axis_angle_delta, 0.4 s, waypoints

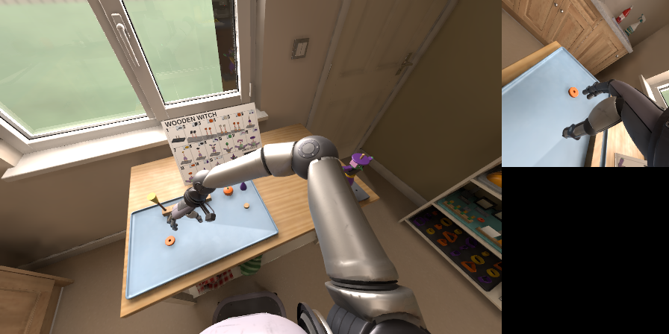R 388 173 101, -6 -1 -100, -12 99 0, 70, tips 12 -2 105, 20 80 105, 5 81 106, -8 34 55. Base. Head -7 49. Camera 129 -11 658, 66 -8 -75, -13 -99 0

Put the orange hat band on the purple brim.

position: -1.7 8.4 -4.8; rotation: 0.02 -0.06 1.00 8.2; gripper: 7.0; thumb: 0.0 0.0 0.0; index: 0.0 0.0 0.0; middle: 0.0 0.0 0.0; ring: 0.0 0.0 0.0
base: 0.0 0.0 0.0
